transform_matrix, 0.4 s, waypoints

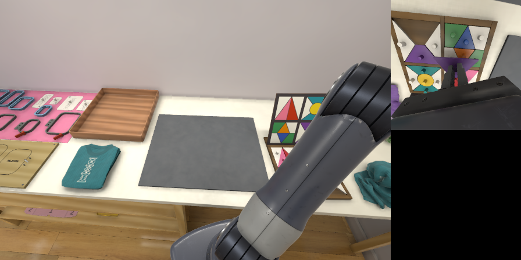R 264 -397 69, 0 0 -100, -9 100 0, 10. Base. Camera 17 130 690, 66 -19 -73, -28 -96 0
matrix: -0.996 -0.088 0.002 0.264 -0.088 0.996 -0.004 -0.397 -0.002 -0.004 -1.000 0.069; gripper: 0.010
base: 0.000 0.000 0.000

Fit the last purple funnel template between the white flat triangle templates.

matrix: -0.998 -0.068 -0.001 0.188 -0.068 0.998 -0.007 -0.455 0.002 -0.007 -1.000 0.068; gripper: 0.000
